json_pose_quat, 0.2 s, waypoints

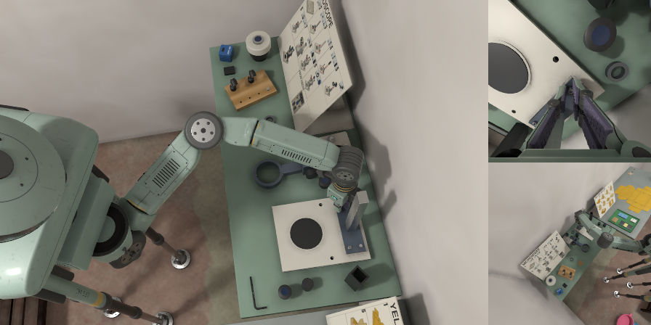R 777 261 53, 4 -9 -100, 48 87 -6, 10. Base. Camera 708 -187 1295, -18 39 -90, 97 21 -10
{"arm": {"position": [0.777, 0.261, 0.053], "rotation": [0.028, 0.248, 0.968, -0.038], "gripper": 0.010}, "base": [0.000, 0.000, 0.000]}

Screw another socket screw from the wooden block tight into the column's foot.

{"arm": {"rotation": [0.028, 0.249, 0.967, -0.039], "gripper": 0.007}}
